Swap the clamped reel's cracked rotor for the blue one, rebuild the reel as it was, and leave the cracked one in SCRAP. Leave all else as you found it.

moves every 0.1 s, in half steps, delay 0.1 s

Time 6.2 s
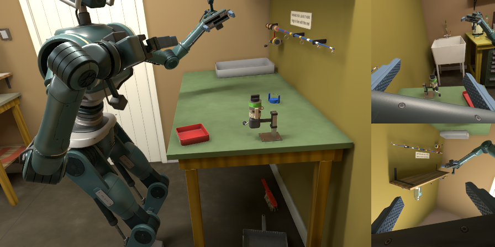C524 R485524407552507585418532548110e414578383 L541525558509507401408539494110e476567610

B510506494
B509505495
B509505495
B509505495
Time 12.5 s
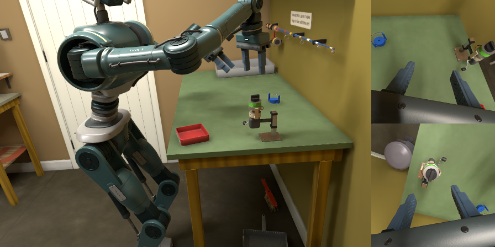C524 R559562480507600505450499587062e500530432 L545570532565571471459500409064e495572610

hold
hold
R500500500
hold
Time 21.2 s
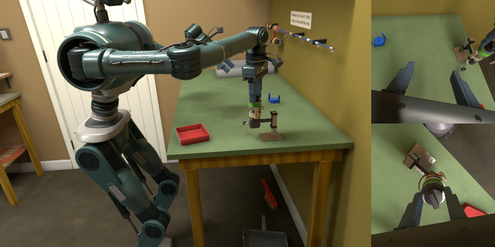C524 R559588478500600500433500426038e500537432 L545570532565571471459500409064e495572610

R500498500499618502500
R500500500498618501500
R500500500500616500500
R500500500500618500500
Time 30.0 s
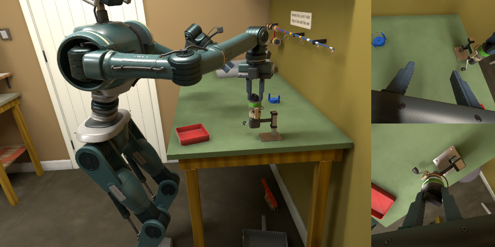C524 R559588479499600500592501461029e500541433 L545570532565570471459500409064e495572610

R502500499501386498492
R502500499501382498500
R502500499501382498500
R502500499501382498500
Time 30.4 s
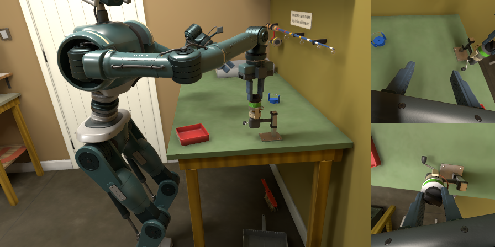C524 R558588479499600500592501540029e500540433 L545570532565571471459500409064e495572610

R502500499503382497500
R504500499503382497500
R504500499505382496500
R504500499505384496500
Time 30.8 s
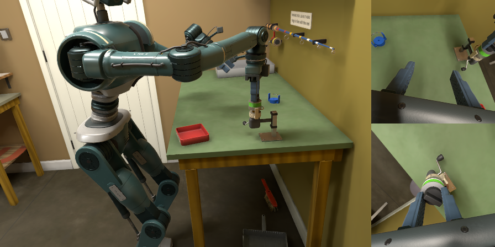C524 R558588478499600498531502595029e500539433 L545570532565570471459500409064e495572610

R504500499506384498500
R502500501506382498500
R502500501506384498500
R502500501506384500500
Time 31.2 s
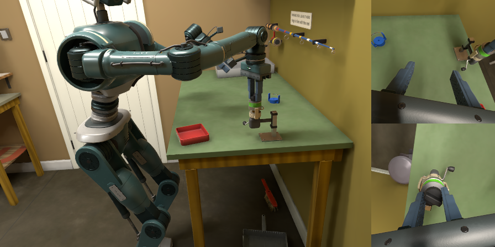C524 R558588478500600498450502587029e500538433 L545570532565570471459500409064e495572610

R502500501506384500500
R502500501504382501500
R502500501504382501500
R502500501504382501500
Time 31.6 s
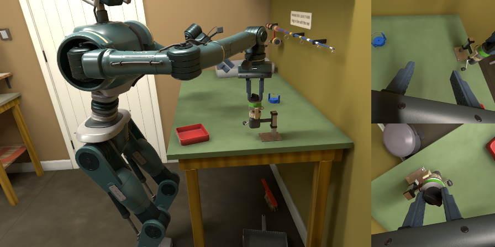C524 R559587478501600499402501521029e500537432 L545570532565570471459500409064e495572610

R502500501502384501500
R502498501502382501500
R501498502502382501500
R501498502502384499500
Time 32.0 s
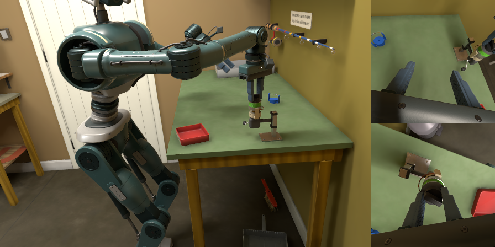C524 R559587478500600500419500441029e500537432 L545570532565570471459500409064e495572610

R501498502502384499500
R501498502502382499500
R501498502502382499500
R500498500502386499500
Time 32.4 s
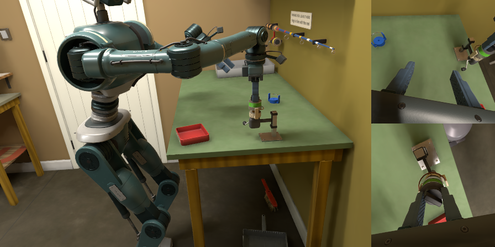C524 R559587478500600499489499401029e500536432 L545570532565571471459500409064e495572610

R500498500502406499500
R500498500502432499500
R500496500502462499500
R500492500
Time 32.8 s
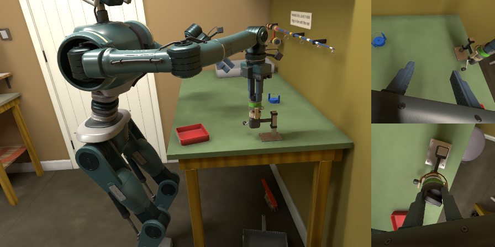C524 R559587478500600499547499412029e500536432 L545570532565571471459500409064e495572610

hold
hold
R500494500
R500498500502504499510
R500498500502524499509
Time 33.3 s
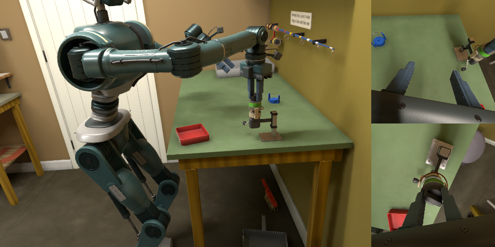C524 R559587478500600499550499413029e500536432 L545570532565571471459500409064e495572610

R500500500502548501500
R500504500501580502500
R500504500501602502500
R498502501499614502500
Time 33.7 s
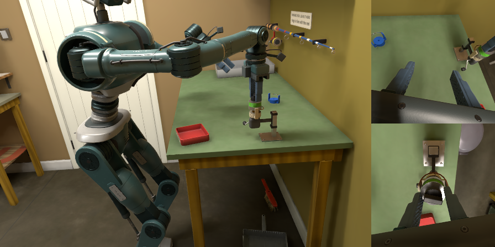C524 R559587478500600500510500400038e500536432 L545570532565571471459500409064e495572610

R500500500499616502500
R500500500498618501500
R500500500500618500500
R500500500500616500500
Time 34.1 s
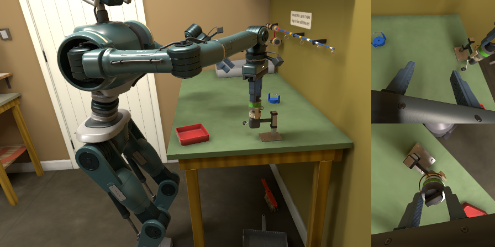C524 R559587478500600500433500426038e500536432 L545571532565571471459500409064e495572610

R500500500501616502500
R500500500499616502500
R500500500499616502500
R500500500498616501500
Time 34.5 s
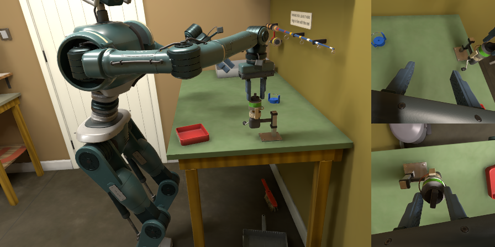C524 R559587478500600500400500501038e500536432 L545570532565571471459500409064e495572610

R500500500498616501500e498510499
R500500500500618500500
R500500500500618500500
R500500500498618501500
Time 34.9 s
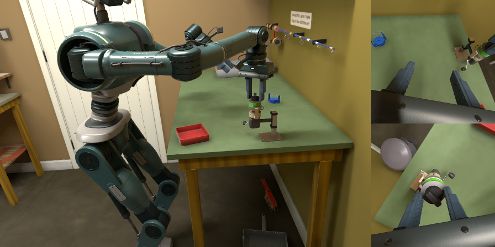C524 R559587478500600500433500574038e500538432 L545571532565571471459500409064e495573610

R500500500499618502500
R500500500499616502500
R500500500501618502500
R500502500500618500500
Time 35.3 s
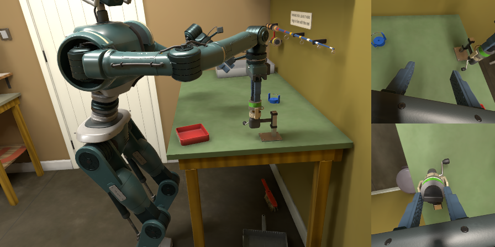C524 R559587478500600500511500599038e500538432 L545570532565571471459500409064e495573610

R500500500498616501500
R500500500499616502500
R500500500499616502500
R500500500498616501500
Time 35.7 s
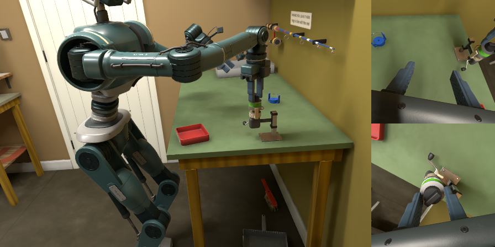C524 R559587478500600500581500559038e500539432 L545570532565571471459500409064e495573610

R500500500498618501500
R500500500500618500500
R500500500501612502500
R500500500501592502500
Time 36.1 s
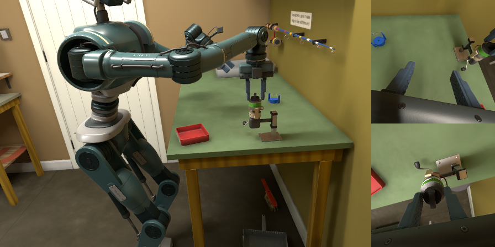C524 R559587478500600500598500479038e500540432 L545570532565571471459500409064e495573610

R500500500498564501486
R500500500500514500500
R500500500500466500500
R501500498500424500500
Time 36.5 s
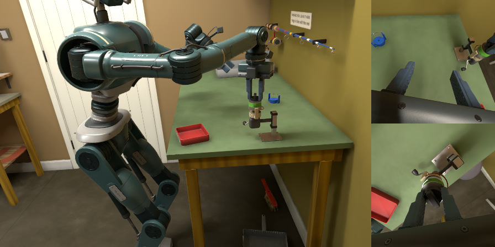C524 R559587479500600500587500450028e500540433 L545570532565570471459500409064e495573610

R501500498499396498500
R501500498501384498494
R501500498502382499500
R502500499500384500500
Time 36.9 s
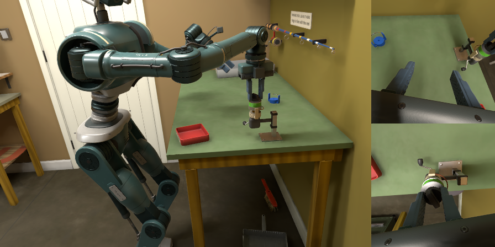C524 R559587479500600500598500520028e500540432 L545570532565570471459500409064e495573610

R502500499499382498500
R502500499501382498500
R502500499501384498500
R502500499501384498500
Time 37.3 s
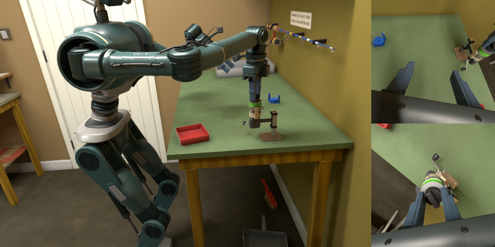C524 R558587479499600500550500586028e500539432 L545570532565571471459500409064e495573610

R502500499501382498500
R502500499501384498500
R502498499501382498500
R502498501502384499500
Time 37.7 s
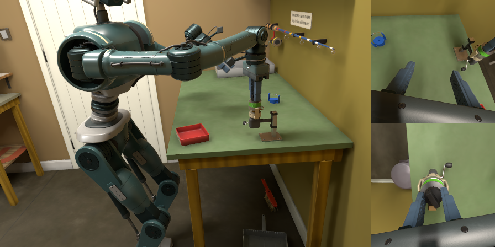C524 R558587478500600500470500595028e500538432 L545570532565570471459500409064e495573610

R502500501502382499500
R502500501501382498500
R502500501501382498500
R502500501501384498500
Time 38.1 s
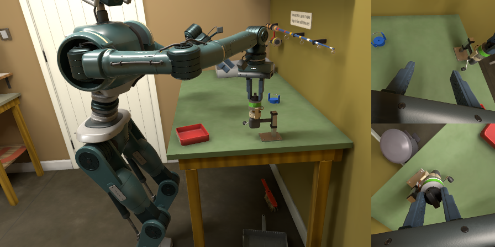C524 R559587478500600500409500541028e500537432 L545570532565571471459500409064e495573610

R502500501502384499500
R501498502502382499500
R501498502501382498500
R501500502501382498500
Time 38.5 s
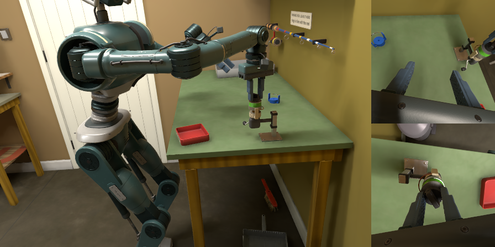C524 R559587478500600500408500460028e500536432 L545570532565571471459500409064e495573610

R501500502502382499500
R500500500500384500500
R500500500499384498500
R500500500501382498500
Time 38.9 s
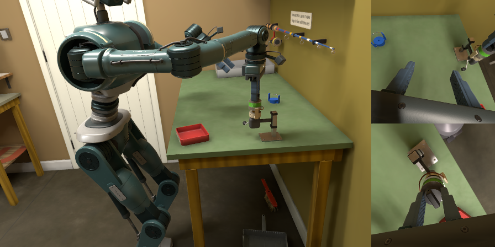C524 R559587478500600500468500405028e500536432 L545570532565571471459500409064e495573610

R500500500502386499500
R500500500500406500500
R500500500500432500500
R500496500500462500500
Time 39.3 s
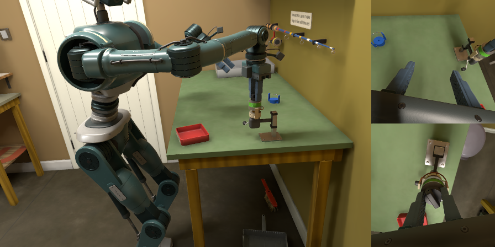C524 R559587478500600500540500408028e500536432 L545570532565571471459500409064e495573610

R500492500500486500500
hold
hold
hold
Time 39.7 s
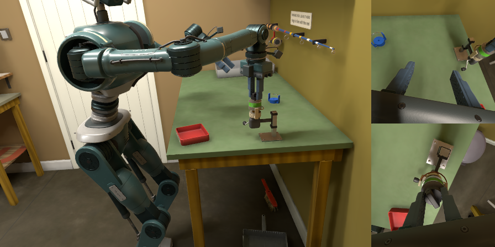C524 R559586478500600500550500413028e500535432 L545570532565571471459500409064e495573610

R500478500
R500456500
R499438498
R498438492499500498500
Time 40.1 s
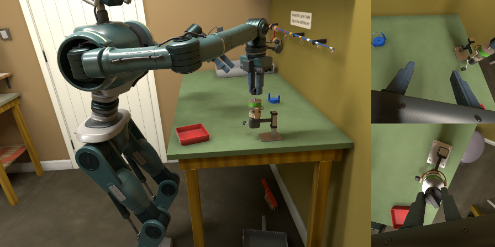C524 R559580478500600500550500413028e500533432 L545570532565571471459500409064e495573610

R495452474499500488500
R488476451497500480500
R483496426494500471500
R481504410494502464500 L501500496
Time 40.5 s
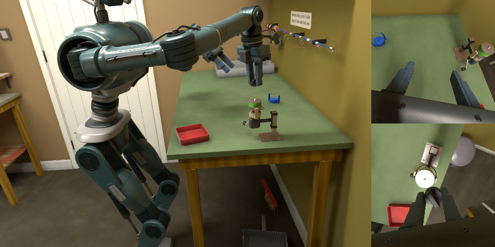C524 R557572472510599498549493413028e497528425 L545570532565571471459500409064e495573610

R479506404493502460500 L504504484500496500500
R479504402493500460500 L509508466501494502500
R477504403493500460500 L517514441501490502500
R477504403493500460500 L522518423501486502500e550490428
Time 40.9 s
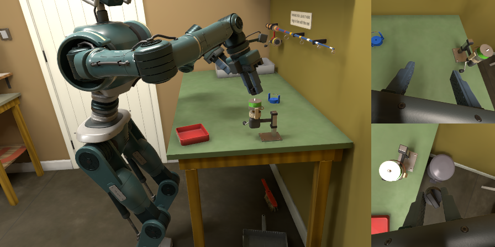C524 R553573452538592493545476414028e484530403 L546572528565571473462500408064e497573606

R478502406492500463500 L525520412501484502500e559464427
R480500412492500465500 L527520409501484502500e559448427
R482502430494500471500 L525522406501484502500e555444422
R488502449497500480500 L525522406501484502500e548440418
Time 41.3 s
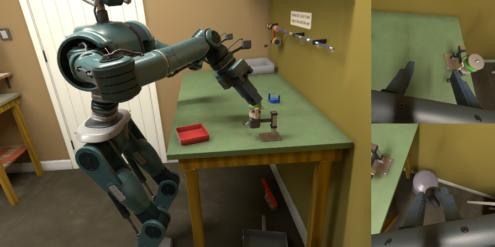C524 R548573433560579489536461416028e465533386 L551576509566572481472500404064e508568590

R495500474499500490500 L525522406501484504500e542436411
L526522408499484504500e531440410
R500500500 L525522412499484502500e519454405
L522518421499486502500e509464412
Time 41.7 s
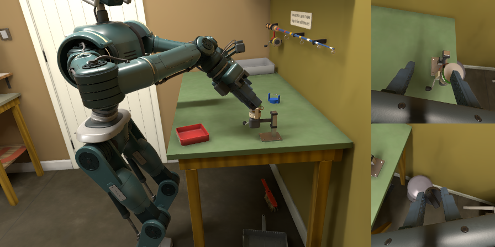C524 R547573428566575489534457416028e457535382 L557581490567574489484500401064e517555572

L516514439501490502500e501478431
L511510459501494502500
L505506480
hold
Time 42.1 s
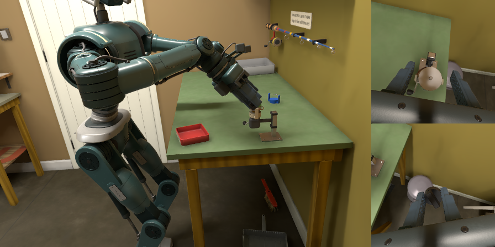C524 R547573428566575489534458416028e457535382 L560583479567574495491501400064e518550557

hold
L497514503498500501494
L495528504
L495532505
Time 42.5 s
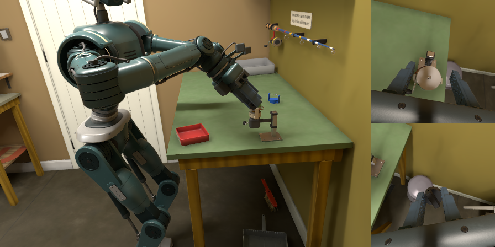C524 R547573428566575489534458416028e457535382 L560585479567574494491500400058e518551556

L497528503
L497522503
L498518501
hold
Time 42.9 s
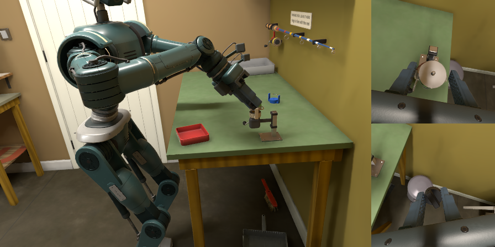C524 R547573428566575489534458416028e457535382 L559591479567574494491500400058e517554557

hold
L500500500
L500500500500500500482
hold
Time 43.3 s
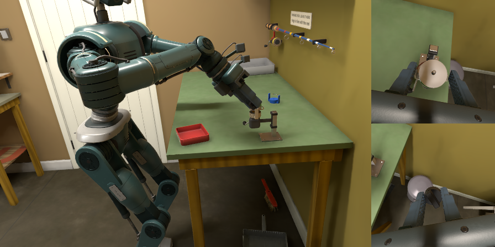C524 R547573428566575489534458416028e457535382 L559591479567574494491500400057e517555557

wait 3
L500500500500500500494
hold
hold
L500480500
L500460500
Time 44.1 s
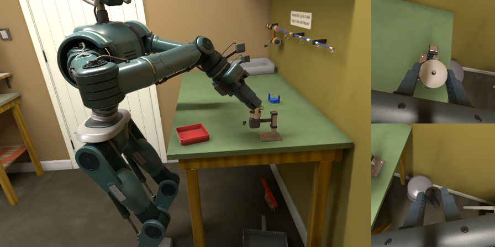C524 R547573428566575489534458416028e457535382 L559591479567574494491500400044e517555557

L500442500
L500438500
L502442508500504500500
L505454519500510500500
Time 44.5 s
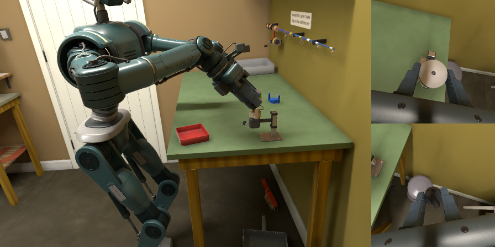C524 R547573428566575489534458416028e457535382 L559581479567574494491500400044e518550557

L514476544500520500500
L522496564500532500500
L527514575500538500500
L527528580500538500500
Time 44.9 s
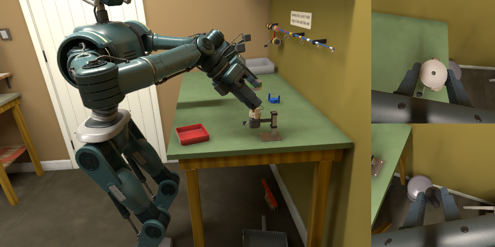C524 R547573428566575489534458416028e457535382 L562575487565574485477500403044e519547569

L525548574500536500500
L523570566500534500500
L517590551500526500500
L512604534500516500500
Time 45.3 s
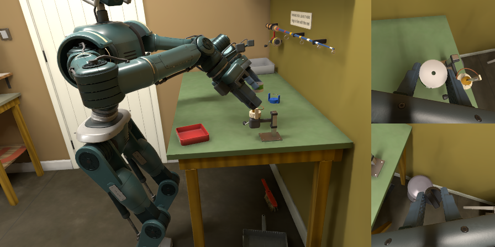C524 R547573428566575489534458416028e457535382 L567585503559574468452500412044e514552592

L504610515500508500500e480540516
L502610506
L501602502
L500588500
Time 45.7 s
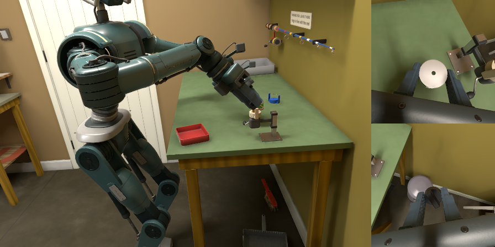C524 R547573428566575489534458416028e457535382 L568607507556574463445500416044e509561597

L500564500
L500540500
L500524500
L500518500
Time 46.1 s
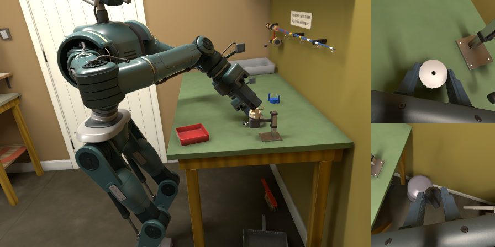C524 R547573428566575489534458416028e457535382 L568621507556574463446500416044e507568595

L500510500
hold
hold
L502502499500500500500
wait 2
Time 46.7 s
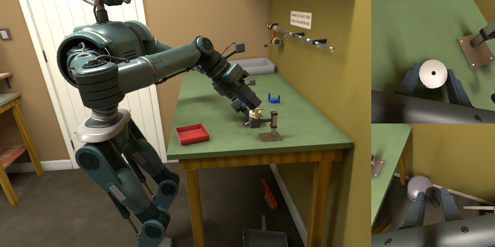C524 R547573428566575489534458416028e457535382 L568623507556574463446500416044e506569595

hold
L500500500
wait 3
L500500500500500500513
hold
hold
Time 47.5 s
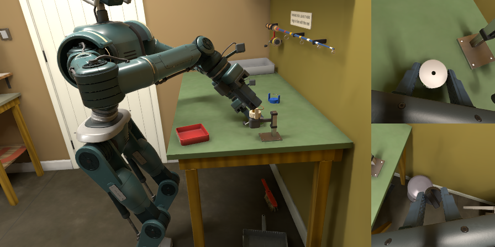C524 R547573428566575489534458416028e457535382 L568623507556574463446500416051e506569595

hold
L500496500
L500484500
L500466500
L500440500
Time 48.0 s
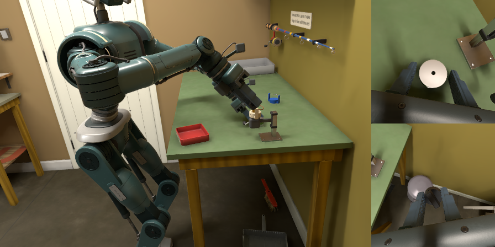C524 R547573428566575489534458416028e457535382 L568621507556574463446500416057e506568595

L498418501500500500471
L499402498
L498398492500496500500e520452498
L495398481501490502500
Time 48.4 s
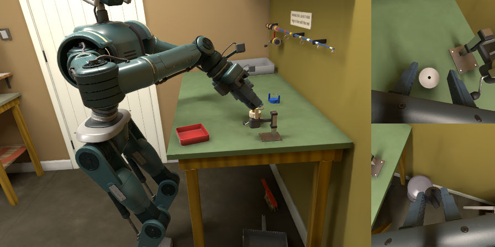C524 R547573428566575489534458416028e457535382 L568606507556574463446500416048e508562597

L489406468501484502500
L484422450500474500500
L480440437500468500500
L479460431500464500500
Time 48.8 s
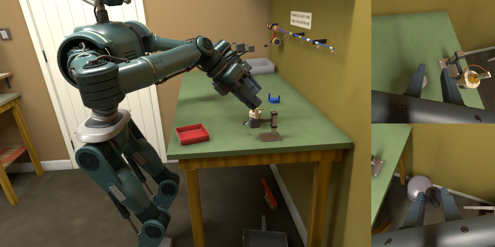C524 R547573428566575489534458416028e457535382 L566586501560574470456499410028e514554590

L477476432502464499500
L475492432502462499500
L478500436500464500500
L482520451500474500500e499490421
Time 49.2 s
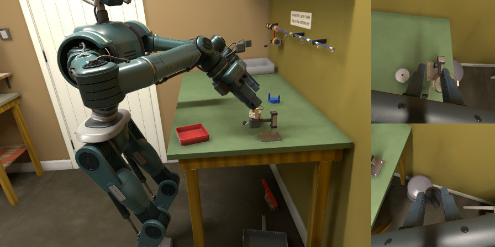C524 R547573428566575489534457416028e457535382 L562580487566574487480500402028e518552568

L489536468500484500500e498488455
L496548487500492500500e497504480
L499552496e495520497
L500554500e494526502
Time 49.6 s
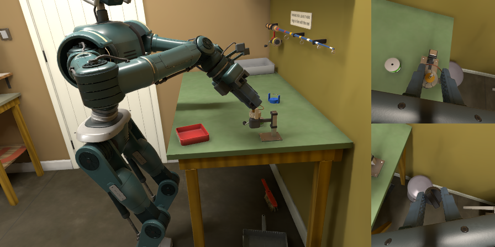C524 R547573428566575489534457416028e457534382 L559586479567574496494500400028e518551556

L500544500e495520504
L500532500
L500520500
hold
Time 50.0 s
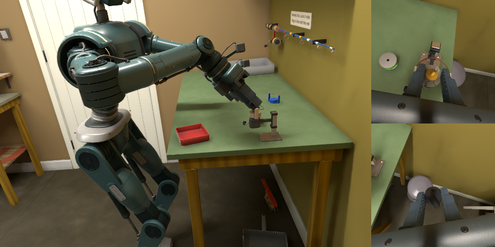C524 R547573428566575489534458416028e457535382 L559596479567574496494500400028e517555556

hold
L500506500500500500487
hold
hold
